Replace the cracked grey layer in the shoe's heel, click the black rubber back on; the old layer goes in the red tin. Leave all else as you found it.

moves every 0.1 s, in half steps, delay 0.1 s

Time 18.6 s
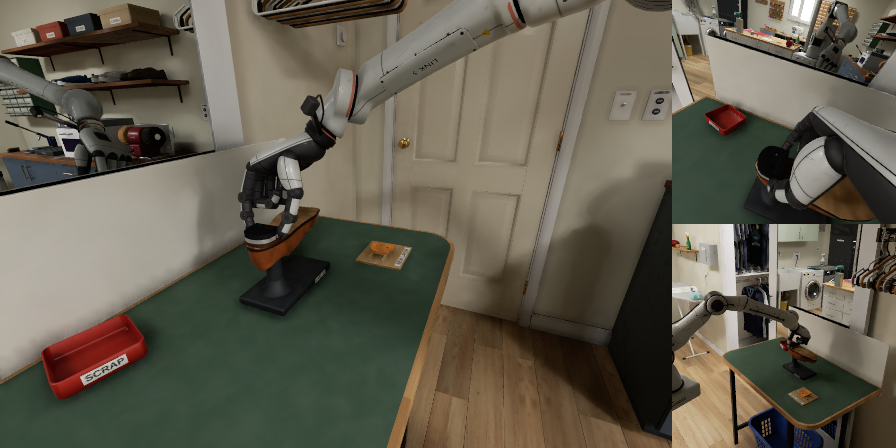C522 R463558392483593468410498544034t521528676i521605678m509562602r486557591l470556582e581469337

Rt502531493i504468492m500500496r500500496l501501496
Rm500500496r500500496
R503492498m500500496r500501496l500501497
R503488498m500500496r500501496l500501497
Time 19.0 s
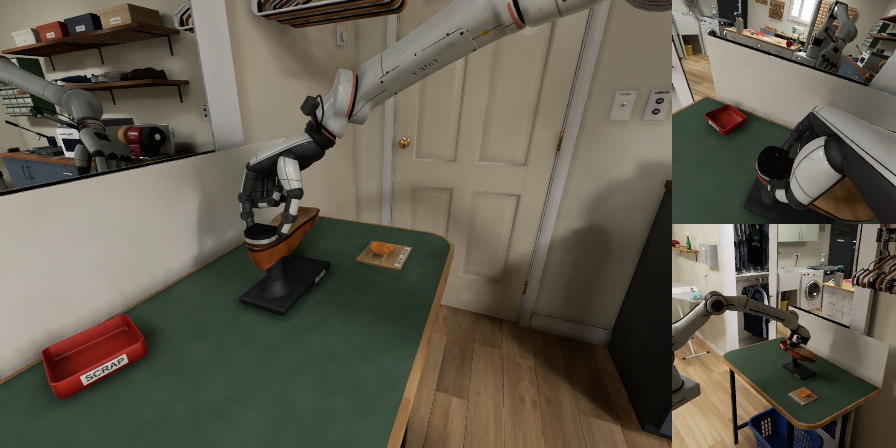C522 R463558392483593468410498544034t521529676i521605678m509562597r486557586l470557578e581469337

R503482498m500500496r500501496l500501497
R503476498t503530493m501500496r499501497l500501497
R502474499m501501496r499501497
R502480499
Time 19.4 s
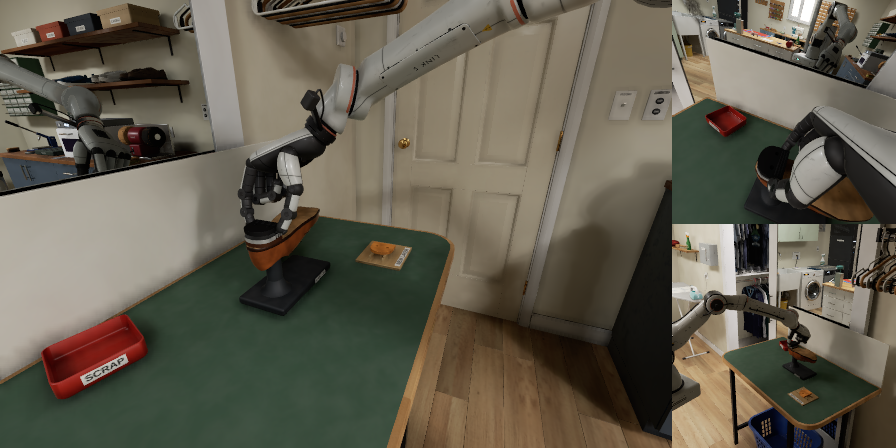C522 R464555392482593468410498544034t521529676i521605678m509562591r486558582l469558574e581467336

R501486497m500502498r500502499l500501499
hold
R501496497
Rr499502499
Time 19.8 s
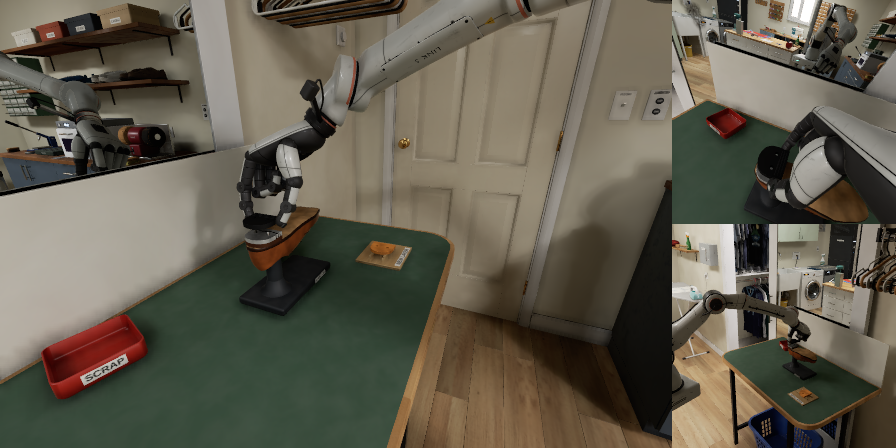C522 R463552392483593468410498544035t521529676i521605678m510564589r486560580l469560573e582467336

hold
hold
R510498513507500496500t502527494i504471493
R517498530514500492500t502524495i504474494
R524498546520500491500t501523495i503475495
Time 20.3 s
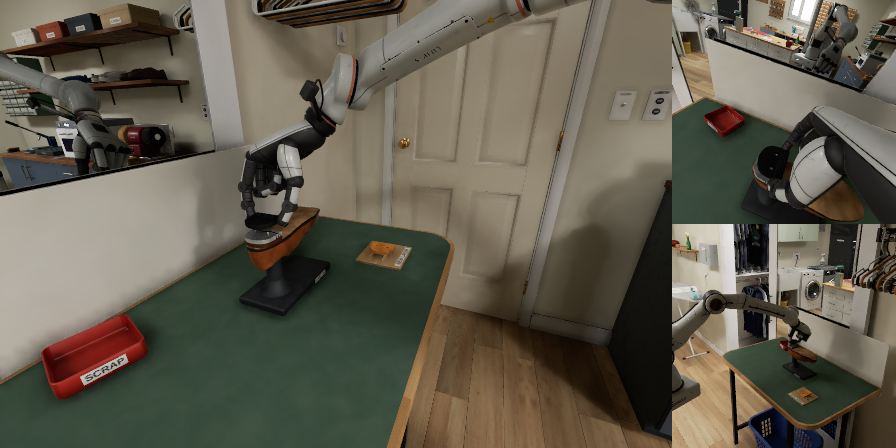C522 R465553395485595473410499544035t521528676i522605678m510564589r485561580l469560572e582467336

R528502553525500488500t501521496i502476495
R522508543520500491500t501520496i502477496
R515516526513500495500i503478496
R508522509507500496500t501519496
